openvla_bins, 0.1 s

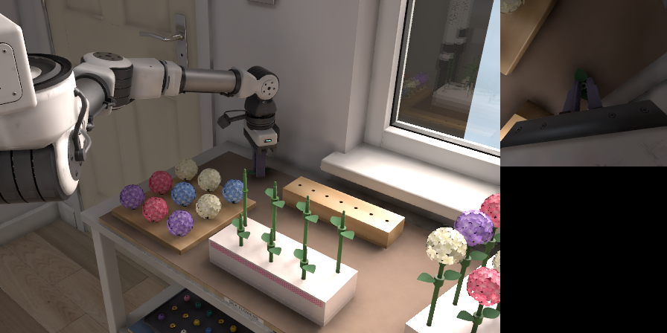R 22 8 1279, -1 87 49, -30 -47 83, 13. Base. Camera 1408, 0 -88 -48

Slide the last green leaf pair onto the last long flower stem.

127 124 114 128 140 135 21 128 128 128
